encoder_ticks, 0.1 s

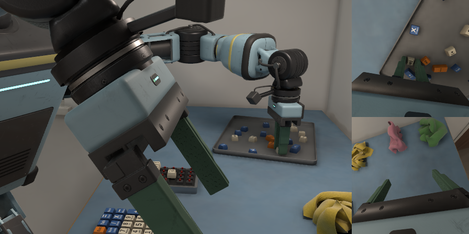R joints -24 146 61 79 -72 55 18, 690 -207 209, 52 22 -83, 39 -92 1, 110. L joints 132 61 -105 81 -84 85 -126, 559 461 19, 0 0 -100, -58 82 0, 24. Torso joints 341. Base. Camera 805 -443 363, -50 82 -28, 85 52 1
1777,3704,2746,2953,1234,2679,2251,110,3553,2746,853,2968,1090,3018,611,24,341,0,0,2048

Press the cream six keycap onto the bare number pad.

1777,3704,2746,2953,1234,2679,2251,110,3553,2748,854,2969,1092,3016,610,24,341,0,0,2048
